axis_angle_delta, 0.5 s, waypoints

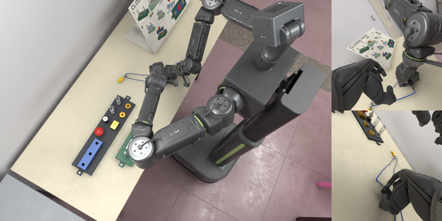R 386 65 12, 6 -7 -100, 87 50 1, 7, tips 15 25 91, 16 51 92, 6 38 53, -9 37 47, -18 35 43. L 392 122 142, 0 -18 -98, -65 75 -14, 16, tips 14 -19 90, 14 -60 92, 6 -36 62, -8 -34 55, -18 -33 50. Base. Camera 80 643 1292, 15 -32 -94, -79 -60 8

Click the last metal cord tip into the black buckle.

right position: -0.2 0.0 -1.4; rotation: -0.91 -0.32 0.27 3.8; gripper: 0.0; thumb: 0.1 0.9 -0.4; index: 0.0 -0.8 -0.5; middle: 0.0 0.0 -0.1; ring: 0.0 -0.1 0.0; little: 0.1 -0.1 0.1
left position: -0.3 1.1 0.5; rotation: -0.30 0.86 0.42 18.2; gripper: 1.7; thumb: -0.1 0.0 0.0; index: 0.0 0.0 0.0; middle: 0.0 0.0 0.0; ring: 0.0 0.0 0.0; little: 0.0 0.0 -0.1
base: 0.0 0.0 0.0
